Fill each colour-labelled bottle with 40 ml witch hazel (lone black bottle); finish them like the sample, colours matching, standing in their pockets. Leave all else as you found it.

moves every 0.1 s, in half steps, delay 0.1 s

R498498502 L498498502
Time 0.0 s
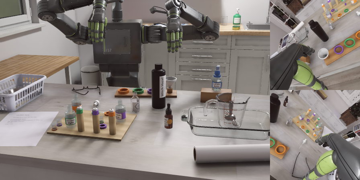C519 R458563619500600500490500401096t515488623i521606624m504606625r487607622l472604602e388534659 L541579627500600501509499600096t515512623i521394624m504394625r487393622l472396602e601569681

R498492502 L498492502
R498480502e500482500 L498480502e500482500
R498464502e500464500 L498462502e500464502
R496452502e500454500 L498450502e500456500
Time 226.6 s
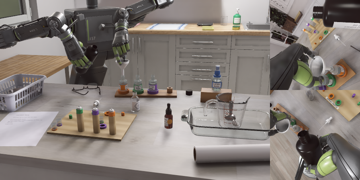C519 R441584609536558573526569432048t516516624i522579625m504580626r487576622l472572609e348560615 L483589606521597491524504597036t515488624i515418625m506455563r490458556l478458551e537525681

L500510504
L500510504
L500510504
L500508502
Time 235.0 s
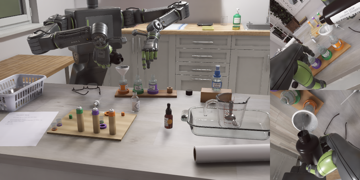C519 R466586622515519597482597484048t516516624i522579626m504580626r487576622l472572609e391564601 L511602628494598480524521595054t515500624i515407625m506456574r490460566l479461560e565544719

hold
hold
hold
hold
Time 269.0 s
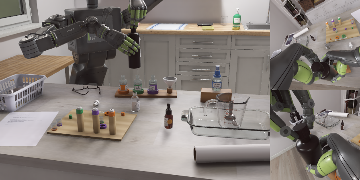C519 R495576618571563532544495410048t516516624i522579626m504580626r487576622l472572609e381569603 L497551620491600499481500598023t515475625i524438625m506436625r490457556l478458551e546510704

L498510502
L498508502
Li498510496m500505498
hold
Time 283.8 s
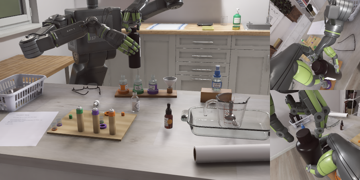C519 R496576619572563531543495410048t517516624i522578625m504579626r487575622l472571609e381569603 L497554620500600500569501572047t517484625i523422626m506422625r490459561l478461555e552527697

L498462502500498500500t499499500
L499470504r500500502
L498482502r500500502l500500502e494486501
L500492502
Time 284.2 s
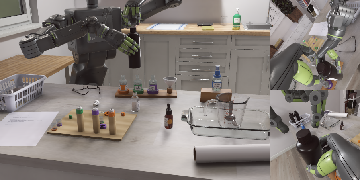C519 R495575619572563531543495410048t516516624i522578625m504579626r487575622l472571609e381569603 L497547620499600500569500573046t516484625i523422626m506423625r490459563l479461557e551524697

Lr500500502l500500502
Lr500500502
R500498498500502500500
R505496489500508500500
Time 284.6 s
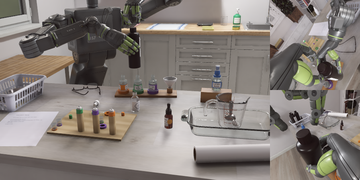C519 R495576619572563531543495410048t516516624i522578625m504579626r487575622l472571609e381569603 L497547620500600500569500573046t515484625i523422626m506423625r490459565l479461559e550523697

R513496474500516500500 L503496506
R522498453500528500500 L510490513500496500500
R530500436500540500500 L521484526500490500500
R537500427500548500500e566502496 L537478542498482498500
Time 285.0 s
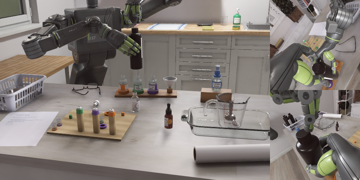C519 R498576612575563522531495405048t516516624i522578625m504579626r487575622l472571609e385569602 L498546621499600500568500573046t515484625i523422626m506423625r490459566l479461560e551523698

R539502425500552500500e576498499 L551474558500476500500
R538504429500554500500e581498502 L561476569500474500500
R534506435500552500500e579498506 L565492573500474500500
R529508440500546500500 L565520571500474500500
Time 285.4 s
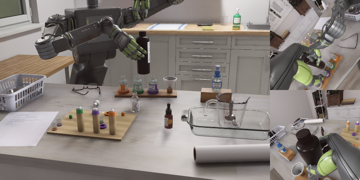C519 R505577596578563497499496400048t516516624i522578625m504579626r487575622l472571609e401570602 L507542630500600500557500582046t515484625i523422626m506423625r490459566l479461560e557522712

R529514440500540500500 L556540560502476500500
R532528434500538502500 L538548544502478500500
R534540429500538502500e569506522 L526554531502476498500
R529552438500542500500e574510529 L526566529500470498500
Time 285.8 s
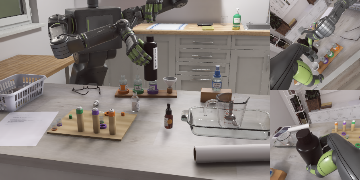C519 R514581579571563469463496407048t516516624i522578625m504579626r487575622l472571609e416571605 L521549645500600500539501592046t515484625i523422626m506423625r490459566l479461560e563528728

R524554451500544498500e579514537 L526574531500468500500
R516544470500536500500 L524574531500470500500
R510536481500526500500 L519564526500476500500
R506542483 L512544517500484500500
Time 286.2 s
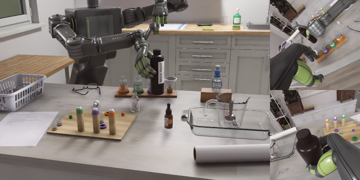C519 R519591568560564452440497420048t516516624i522578625m504579626r487575622l472571609e431573612 L526563651500600500520500598046t515484625i523422626m506423625r490459566l479461560e566535740

R502548484 L505524509500490498500
R499540490 L498510502
R496524499 L496502500502500500500
R496510502
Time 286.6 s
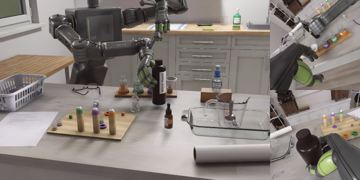C519 R520602564556564447434497425048t516516624i522578625m504579626r487575622l472571609e435577615 L529572654500600500508500600046t515484625i523422626m506423625r490459566l479461560e566539743

hold
hold
hold
L496496500
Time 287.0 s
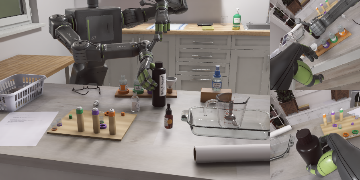C519 R520604564556564447434497425048t516516624i522578625m504579626r487575622l472571609e435578615 L529572654500600501509499600046t515484625i523422626m506423625r490459566l479461560e566539743

Le498494502
R496494500 L494496499
L494496499
hold
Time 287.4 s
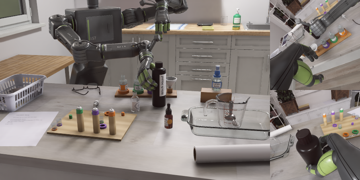C519 R520604564556564447434497425048t516516624i522578625m504579626r487575622l472571609e435578615 L529572654500600501509499600046t515484625i523422626m506423625r490459566l479461560e566538743

hold
R496498500
R496502500500502500500
R496506500e504494501
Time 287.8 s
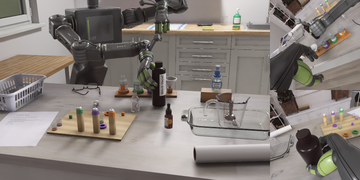C519 R520603564556564447434497425048t516516624i522578625m504579626r487575622l472571609e435578615 L529572654500600501509499600046t515484625i523422626m506423625r490459566l479461560e566538743

R496508502e504498501
R496506500
R496508502
R496496500
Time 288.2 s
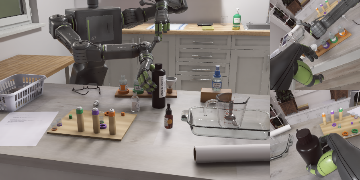C519 R520605564556564447433497426048t516516624i522578625m504579626r487575622l472571609e435578615 L529572654500600501509499600046t515484625i523422626m506423625r490459566l479461560e566538743

hold
hold
hold
hold
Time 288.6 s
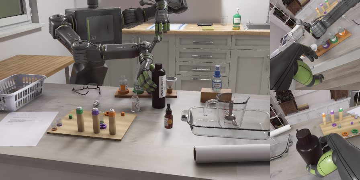C519 R520605563556564447433497426048t516516624i522578625m504579626r487575622l472571609e435578615 L529572654500600501509499600046t515484625i523422626m506423625r490459566l479461560e566538743

hold
R498498502t501537489i499480496m501487497r501496499
Rt500509499i500495500m500497500r500499500
Rt500499500i500501500m500501500r500501500l500502500
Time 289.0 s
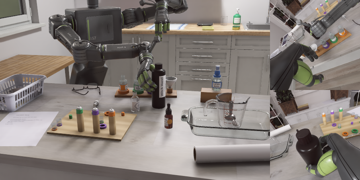C519 R520605563556564447433497426048t516515624i522578625m504579626r487575622l472571609e435578615 L529572654500600501509499600046t515484625i523422626m506423625r490459566l479461560e566538743

R496498500498498500500t500497500i500503500m500503500r500503500l500504500
Rt500494499i500506499m500506499r500507500l500510500
R496498500500498500500t499482498i499519499m500519498r501517500l500518499
Rt499481499i499519500m500517499r500519500l501519497
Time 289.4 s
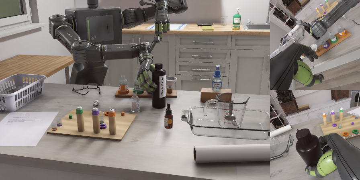C519 R520605564556563447434496425056t516511624i522582626m504583626r487579622l472576610e434578615 L529572654500600501509499600046t515484625i523422626m506423625r490459566l479461560e566538743

R494496503t499489500i499511500m500509499r500513499
R489490507t499498501i499499500r500505499
R482480514t500503501m500498500
R469464528
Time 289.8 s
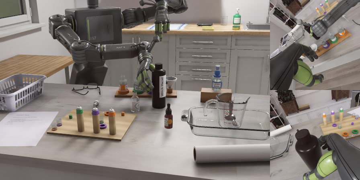C519 R519605564556564447434496425088t515495624i521598626m504598625r487597621l473595607e433578614 L529572654500600501509499600046t515484625i523422626m506423625r490459566l479461560e566538743

R460454535
R463460531
R474472521e482488488
R487486510
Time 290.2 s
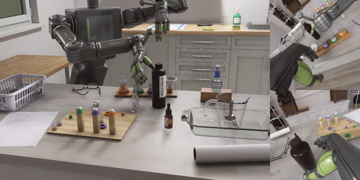C519 R512597571557564447434496425084t515497624i521596626m504597625r487597621l473595607e427578611 L529572654500600501509499600046t515484625i523422626m506423625r490459566l479461560e566538743

hold
hold
hold
hold
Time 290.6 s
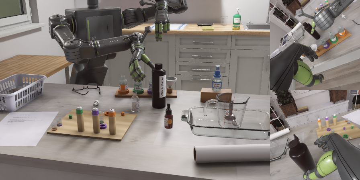C519 R511595572556564447434496425084t515497624i521596626m504597625r487597621l473595607e426576610 L529572654500600501509499600046t515484625i523422626m506423625r490459566l479461560e566538743

R496496502
Ri500501500m500499500
Rt500498500i499503500m500486498r500492500l500499501
Rt500495499i497506499m500460482r501467492l501482503
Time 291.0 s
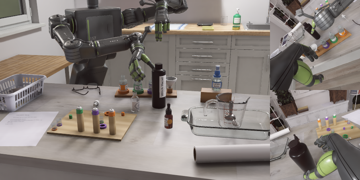C519 R511595572556564447434496425084t515497624i521596626m504597625r487597621l473595607e426576610 L529572654500600501509499600046t515484625i523422626m506423625r490459566l479461560e566538743

Rt500492499i495508499m501453464r502448470l505453492
Rt500493499m502464454r503454454l507445466
Ri497504499m502485467r502477455l504466453
hold
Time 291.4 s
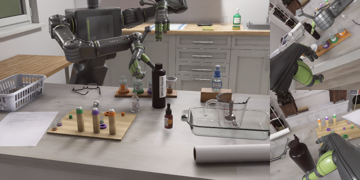C519 R511595572556564447434496425072t515490624i517603624m505552599r488552603l476561606e426576610 L529572654500600501509499600046t515484625i523422626m506423625r490459566l479461560e566538743

Rm500499495
Rr500500497l501500497
R492498497500496502500t500511501i500488502m500500499l501500497 L494498497498498502500
R483498492499492504500t500516501r500500499 L489500491497496506500
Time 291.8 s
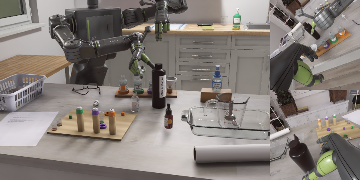C519 R511595572556564447434496425071t515488623i515606624m506543575r490540567l478539563e426576610 L529572654500600501509499600046t515484625i523422626m506423625r490459566l479461560e566538743

R463498480495486511500t500514499i500487501 L481504480494490515500
R444500469494476521500t500510494i500489492l500500499 L470508465489482524500
R426500459493470527500t500511487i500489488e408480469 L462510452484476530500
R416500454492464531500t501511484i501489483e390472471 L457512447482474536500
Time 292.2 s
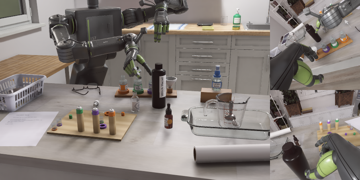C519 R504596568556568452444488418046t515505623i515589624m506543574r490540566l479539560e416575606 L525573649489599495500505600046t515484625i523423626m506423625r490459566l479461560e566539741

R414498452490460533500t501510488i501490489e385470480 L455514445481472539500
R411498450490460535500t499503498i500497499e386470490 L453518445479470541500
R414498452492462533500t500511498i501490498m500500498r500500498l500500498e393470499 L453516445479470541500
R414500452492462533500t500503498i500502499m500500501r500500499l500500499e398470506 L453516445481472541500
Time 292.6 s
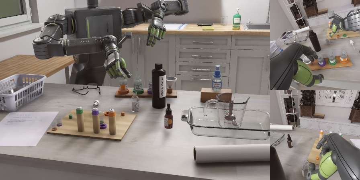C519 R486596558550578462474472408027t516517608i516576609m506543574r490540566l479539560e392569601 L515576636465591477476515596046t515484625i523423626m506423625r490459566l479461560e567541735

R414500452490460533500t501511494i501492495m500500499r500500498l500500499e405470514 L453516445481472541500
R414500452490460533500t500497499i500503499m500500501r500500501l500500501e414472519 L453518445481470541500
R416498452490462533500e430466519 L451516446479470541500
R416500452490462535500 L451516446479470541500
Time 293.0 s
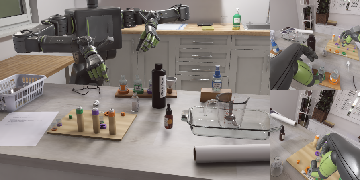C519 R466597547538587470510464407016t516525605i517571607m506544573r490540565l478539559e371563604 L504580623448573456452517586046t515484625i523423626m506423625r490459566l479461560e567550723

R416500452490460535500 L453516445479470541500e475586425
R416500454490460535500 L453514443479470543500e462588422
R418500456492462533500 L455514449481472539500e453590429
R420502457492462533500 L460514456484474534500
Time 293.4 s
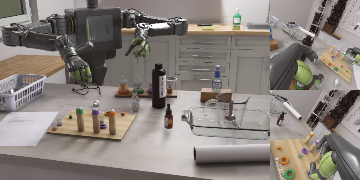C519 R449598538525593473541464416024t516520607i517575607m506543574r490540566l478539560e359555609 L495582611441551437432512573046t515484625i523423626m506423625r490459566l479461560e562568706

R424498459490462531500 L468510466485478528500e448580454
R427500461490464531500 L477508479490486519500e458566473
R427498461490464533500 L486504488494492513500e470544486
R425500461492462533500 Le485520494
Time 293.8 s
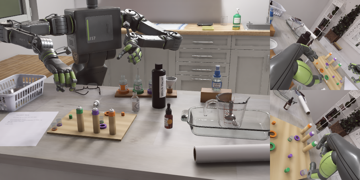C519 R431599528510595471569473433024t516520607i517575607m506543574r490540566l478539560e356552610 L486585601444530423419502559046t515484625i523423626m506423625r490459566l479461560e551585696

R422500459492460533500
R425502461490462533500
R435500466491468527500 L500498502500500500500
R455500477494476521500
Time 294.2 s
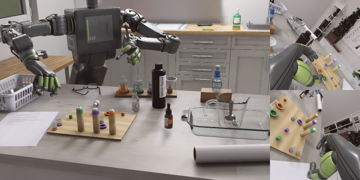C519 R411599517493594465591492460024t516520607i517575607m506543574r490540566l478539560e359554609 L485585599445526421418500557046t515484625i523423626m506423625r490459566l479461560e549588696

R474498489496486513500
R490496497497494506500
R496496502
hold
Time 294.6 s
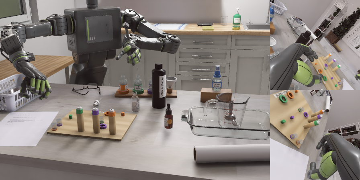C519 R404600513488592462596500471024t516520607i517575607m506543574r490540566l478539560e363554607 L485585599445526421418500557046t515484625i523423626m506423625r490459566l479461560e549588696

hold
hold
hold
R502496504 L502498504
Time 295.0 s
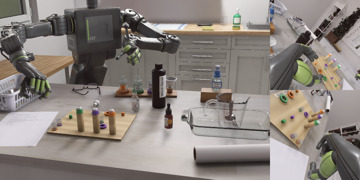C519 R404600513488591461596501471024t516520607i517575607m506543574r490540566l478539560e363554607 L485585599445526421418500557046t515484625i523423626m506423625r490459566l479461560e549588696

R505496505 L505498505
R505496507 L505498505
R503496506
hold
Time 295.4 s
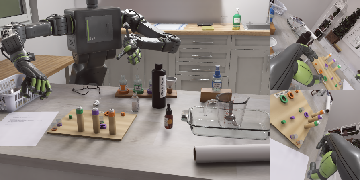C519 R405600514488591461596501471024t516520607i517575607m506543574r490540566l478539560e363554607 L486585600445526421418500557046t515484625i523423626m506423625r490459566l479461560e550588696

hold
B500499501
B498496510
B496490524
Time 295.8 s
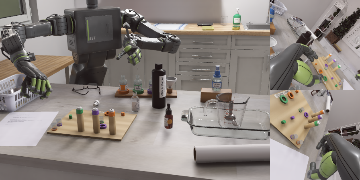C519 R405599513488591461596501471024t516520607i517575607m506543574r490540566l478539560e363554607 L486586600445526421418500557046t515484625i523423626m506423625r490459566l479461560e550588696

B493483540
B491477553
B490473562
B490470568
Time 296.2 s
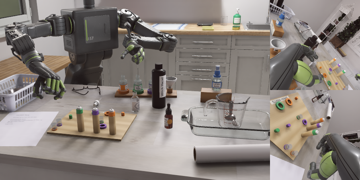C519 R420599510492591460598501482024t516520607i517575607m506543574r490540566l478539560e368554598 L492586605454526415412500547046t515484625i523423626m506423625r490459566l479461560e544588708

B490470569
B490472566
B491475558
B493480547
